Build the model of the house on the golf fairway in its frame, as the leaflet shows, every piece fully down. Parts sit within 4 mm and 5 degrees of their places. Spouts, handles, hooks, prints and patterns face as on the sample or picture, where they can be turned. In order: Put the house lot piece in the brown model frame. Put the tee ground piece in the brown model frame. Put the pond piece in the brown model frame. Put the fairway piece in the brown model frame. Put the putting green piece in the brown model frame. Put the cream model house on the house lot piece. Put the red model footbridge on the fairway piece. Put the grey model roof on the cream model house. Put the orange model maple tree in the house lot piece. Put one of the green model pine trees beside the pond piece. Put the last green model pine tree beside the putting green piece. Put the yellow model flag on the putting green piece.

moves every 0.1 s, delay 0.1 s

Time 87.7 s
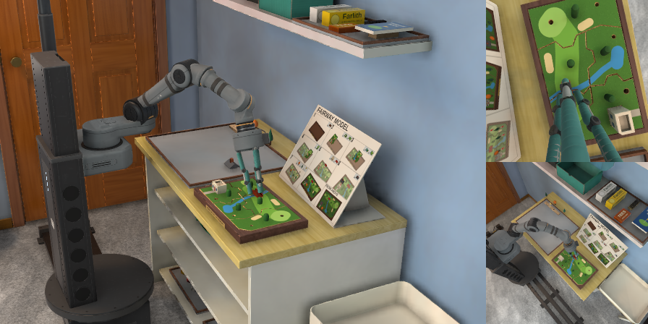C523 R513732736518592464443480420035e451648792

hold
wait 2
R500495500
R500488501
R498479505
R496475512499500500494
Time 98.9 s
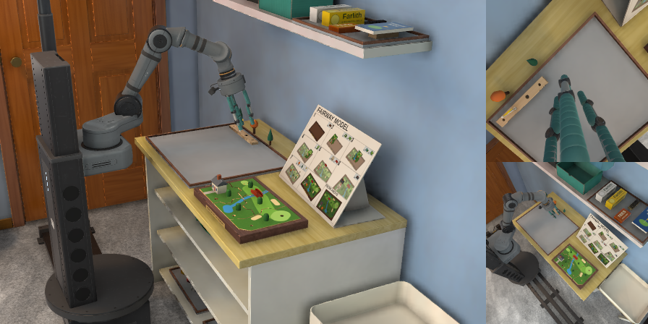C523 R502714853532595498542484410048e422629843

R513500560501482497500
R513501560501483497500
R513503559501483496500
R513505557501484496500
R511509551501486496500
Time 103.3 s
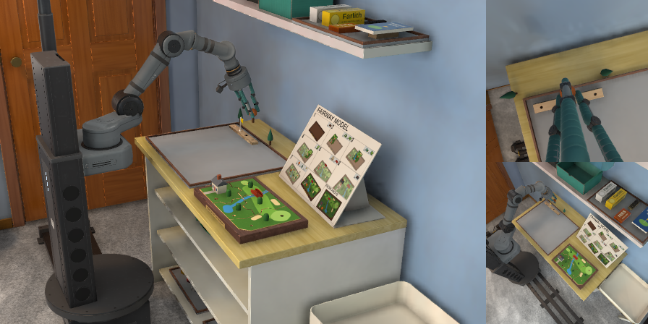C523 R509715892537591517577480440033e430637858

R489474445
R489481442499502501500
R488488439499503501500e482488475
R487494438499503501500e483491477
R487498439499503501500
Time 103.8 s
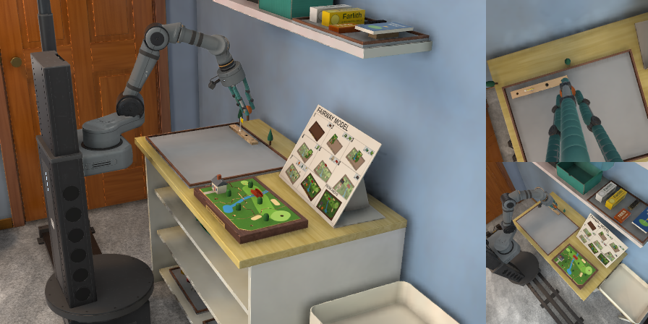C523 R503704861538591515574480436033e419626842

R488501439499503501500
R489501439
R488501439500502501500
R488501439500503501500
R488500439499503501500
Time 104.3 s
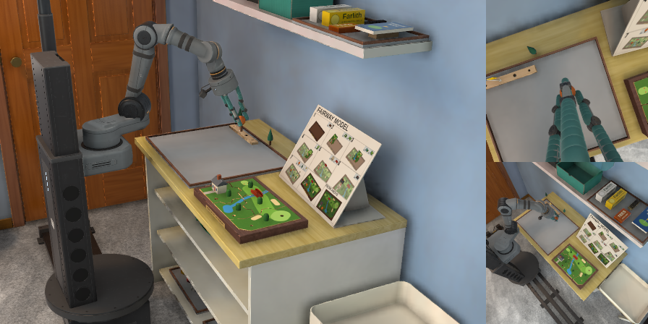C523 R497704828538592513572480433033e413623830

R488500439499503501500
R488500440499503501500
R488501439499503501500
R489501439
R489500440500502500500
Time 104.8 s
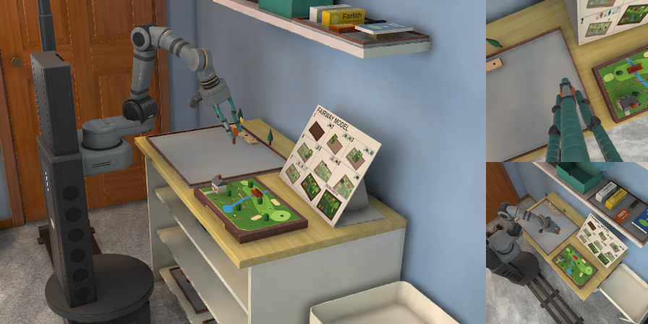C523 R491704795538592510568480430033e413622818

R488500440500503501500
R488500440499503501500
R489500440499503500500
R489501440499503500500
R488502439499503500500
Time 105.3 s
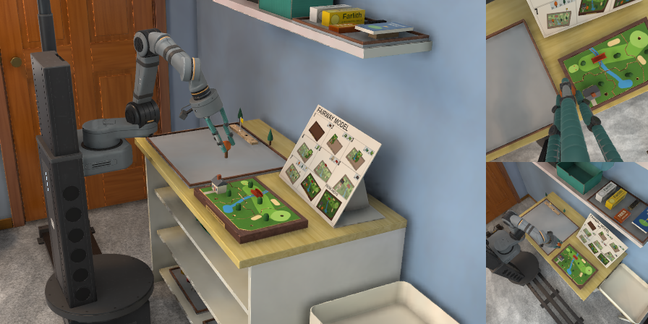C523 R484704758537592508565480427033e419624796

R488505440
R489510444500502500500
R491516451500503500500
R493520464
R496522478
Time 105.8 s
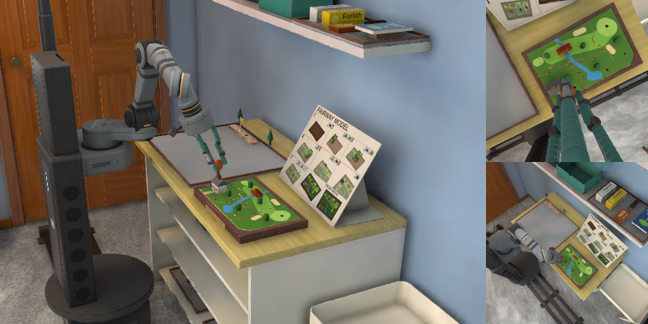C523 R479709732537593508562481424033e422627777

R498523490498501500500e505509493
R499523497
R500519501
R500515500
R500509500
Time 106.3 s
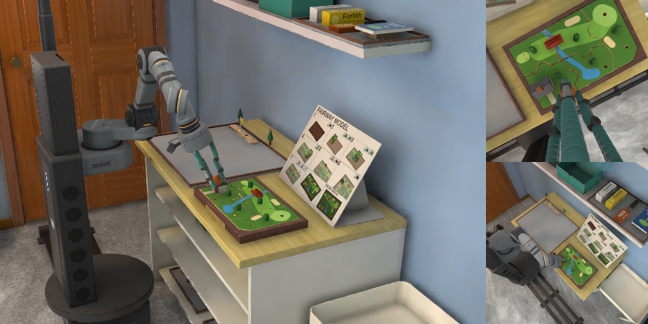C523 R478721727537593506562480424033e424632772

R500504501
R500501501
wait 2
R500501500
R500504499
R500505499501500500500
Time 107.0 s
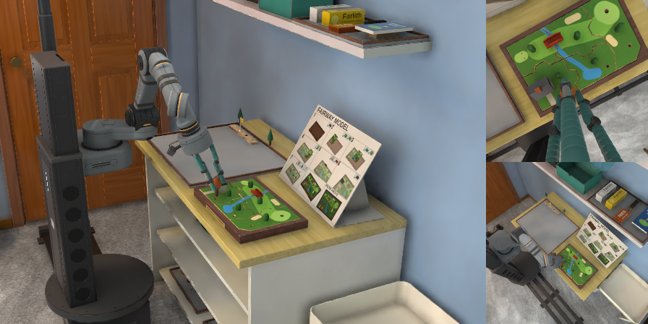C523 R478723728537593506562480424033e425632771

R500505500
R500504500
R500504500
R500505500
R500505500
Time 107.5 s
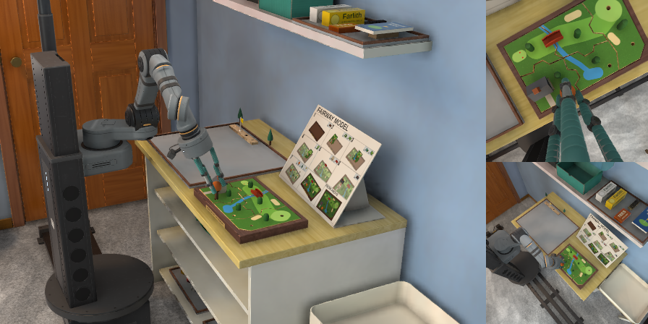C523 R478726727537593506562480424033e425633770

R500505500
R500506500
R500506500
hold
R500502500
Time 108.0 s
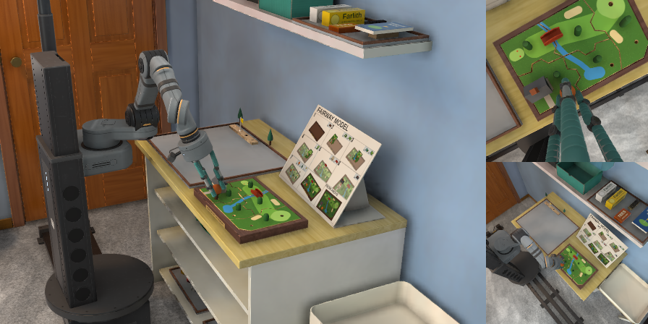C523 R478728727537592507562480424033e426634769

hold
hold
R500502500500500500490
hold
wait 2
R500503500
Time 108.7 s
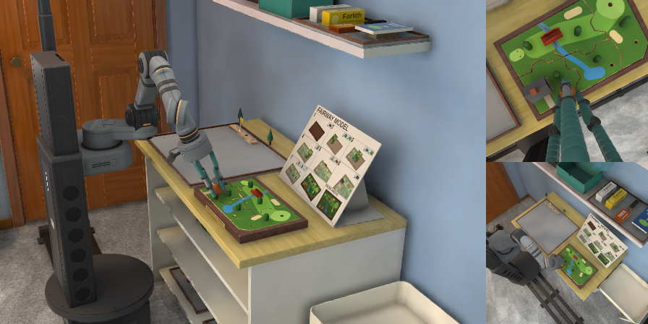C523 R478728727538592506561480424033e425634769

R500504500
hold
hold
R500502500
R500501500500500501513
R500500500
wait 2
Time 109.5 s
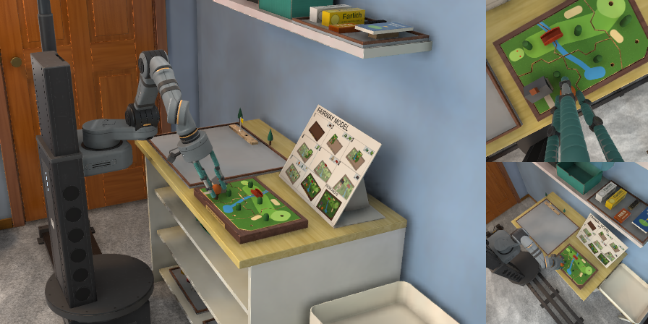C523 R478728727537592507562480424044e425634769

hold
hold
R500497499
R500493500
R500484502
R501476506500499500497
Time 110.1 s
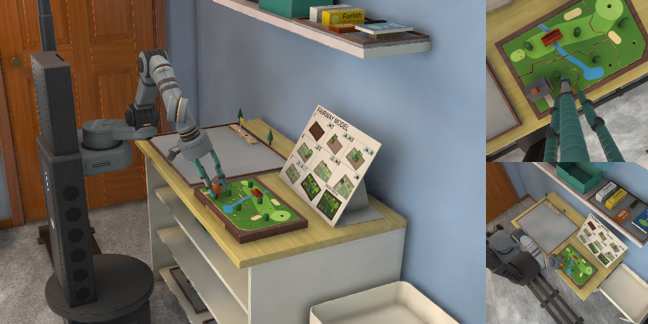C523 R478726727537593507562480424046e425634769

R502472515
R503474527500498500500
R504482541500497500500
R505491551501496500500
R506497556501496500500
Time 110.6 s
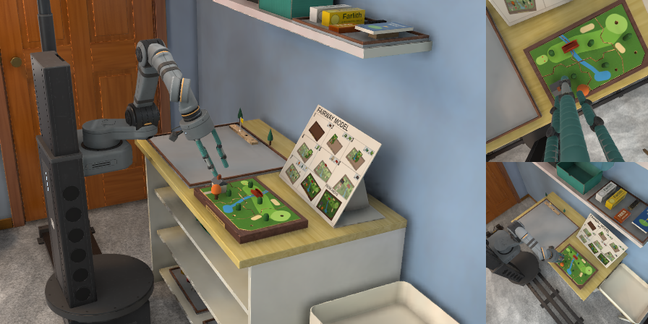C523 R480714742538592507564480426043e422628781

R506499558501496500500
R506500560501496500500
R506500559501496500500
R506500559501495500500
R505500559501495500500
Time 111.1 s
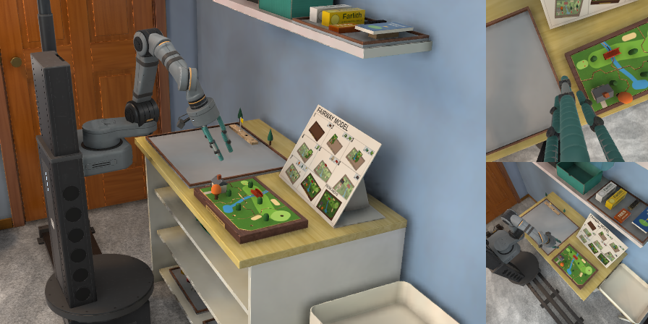C523 R483713774538592511569480431043e417623803

R506500560501496500500
R506500560501496500500
R506501559501495500500
R506500558501495500500
R506500559501496499500
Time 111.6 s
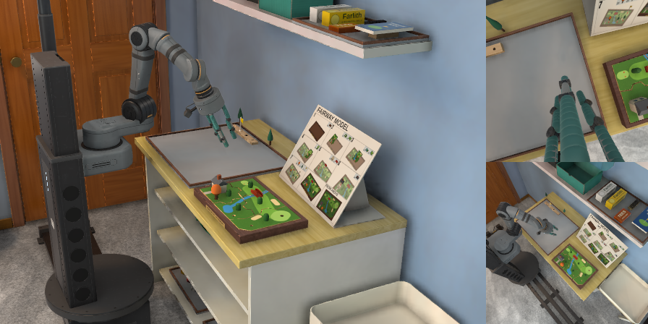C523 R485713806537592515575480437043e411622820

R506500559501496499500
R505500559501496499500
R506500558501496499500
R506499559501495499500
R506499559501495499500
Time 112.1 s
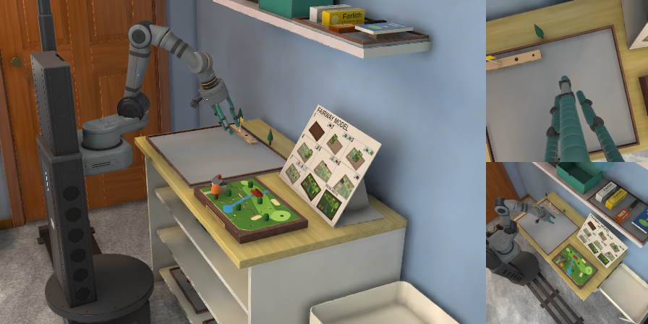C523 R488713839537591518579480442043e408622831

R506500559501496499500
R506500559501496499500
R506500559501496499500
R506500559501496498500
R506500559501496498500
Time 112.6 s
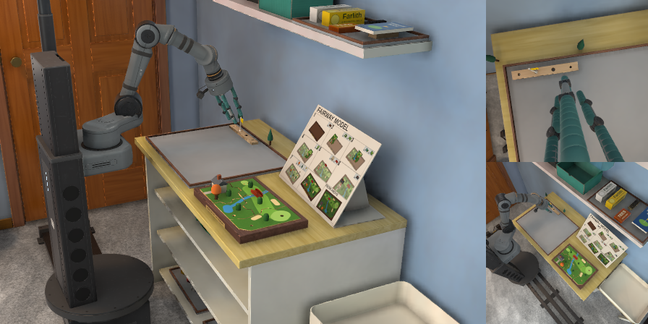C523 R491713871536591522583480448043e411624842

R506499560501495499500e509511527
R507499559502495499500
R507500559502496498500
R507500559501496498500
R506501559501496498500
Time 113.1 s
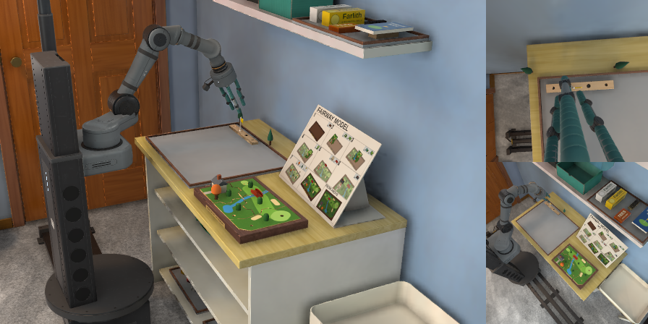C523 R494713904536590526587479455043e417631857

R507503558501496498500
R507506556501496498500
R506509549502496498500
R505511540502497499500
R504511526501498499500
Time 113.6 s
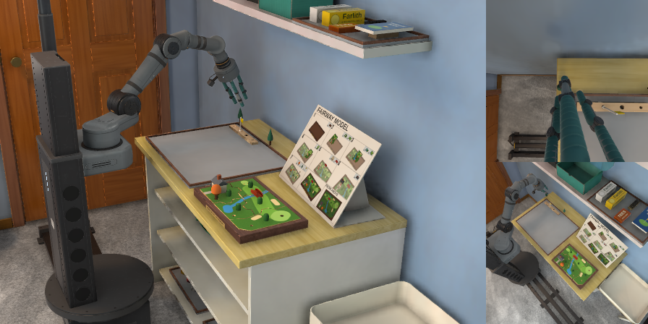C523 R496717934536589529589477461043e425643873

R503510514
R502505505
R501502501
R501501499
hold
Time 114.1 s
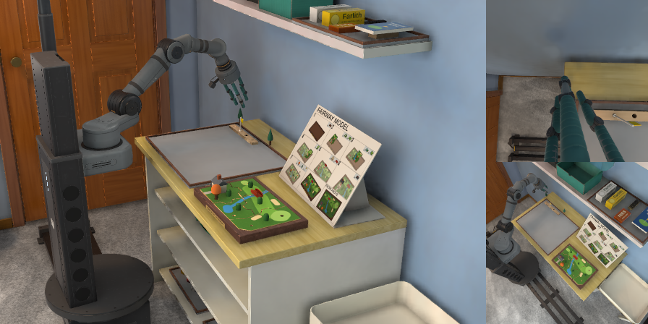C523 R497720940536589530589477462043e428648878

hold
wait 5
R501501500
R500502500501500500500
R500506500
R500510500
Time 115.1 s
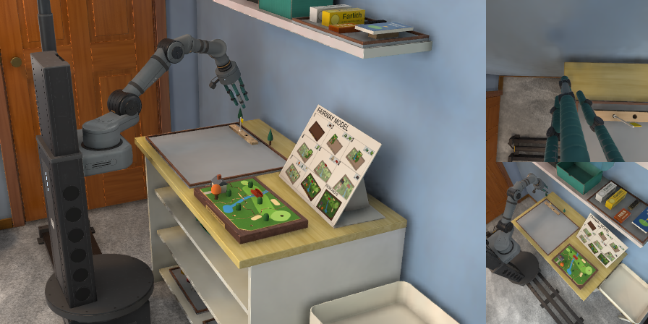C523 R497721939536588530589477462043e428648878

R500516500
R500519500
R499521500
R500520500
R500516500
